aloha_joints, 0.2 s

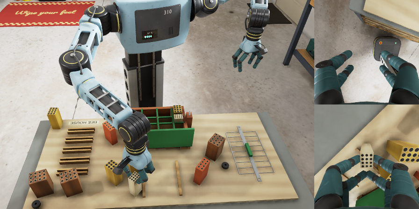R joints 82 33 -89 59 -94 84 -7, 599 -255 953, 0 0 -100, -85 -53 0, 20, tips 19 -18 130, 19 18 130, -19 5 126, -19 -6 126. L joints 35 115 -39 141 -78 74 -56, 293 350 1038, 0 0 -100, 0 -100 0, 59, tips 19 38 131, 19 -38 131, -19 -38 131, -19 38 131. Torso joints 756. Base. Camera 1057 -367 1681, -69 27 -67, 36 93 0
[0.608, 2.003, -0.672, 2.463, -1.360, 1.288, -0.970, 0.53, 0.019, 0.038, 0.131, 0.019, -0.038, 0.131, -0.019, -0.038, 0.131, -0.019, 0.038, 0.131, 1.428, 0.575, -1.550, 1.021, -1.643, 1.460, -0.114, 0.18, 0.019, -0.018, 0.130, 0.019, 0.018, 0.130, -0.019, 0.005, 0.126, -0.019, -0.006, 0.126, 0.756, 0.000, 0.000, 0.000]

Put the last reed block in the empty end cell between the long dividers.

[0.609, 2.005, -0.673, 2.464, -1.359, 1.287, -0.970, 0.54, 0.019, 0.038, 0.131, 0.019, -0.038, 0.131, -0.019, -0.038, 0.131, -0.019, 0.038, 0.131, 1.489, 0.597, -1.535, 1.071, -1.629, 1.538, -0.037, 0.04, 0.019, -0.005, 0.126, 0.019, -0.004, 0.122, -0.019, -0.002, 0.124, -0.019, 0.001, 0.124, 0.756, 0.000, 0.000, 0.000]
